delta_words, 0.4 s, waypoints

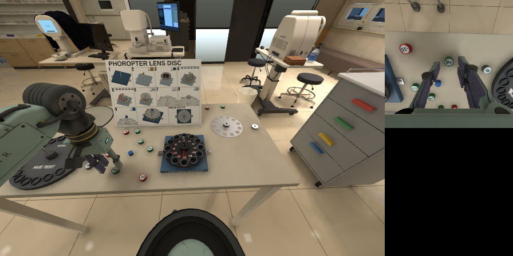R -275 386 227, 0 100 0, -100 0 -6, 40. Base. Camera 435, 0 69 72, 100 0 0

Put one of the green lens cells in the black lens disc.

R down 24 tipaway 0 B500500500
